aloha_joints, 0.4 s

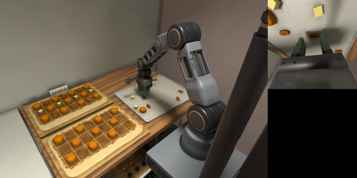R joints 12 31 106 0 43 -93, 497 -95 51, 0 0 -100, 99 -17 0, 46. Torso joints 487. Base. Camera -134 545 670, 62 -55 -56, -66 -75 1
[0.215, 0.542, 1.849, 0.000, 0.755, -1.618, 0.49, 0.487, 0.000, 0.000, 0.000]

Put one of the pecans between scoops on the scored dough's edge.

[0.215, 0.548, 1.851, -0.004, 0.746, -1.615, 0.49, 0.487, 0.000, 0.000, 0.000]
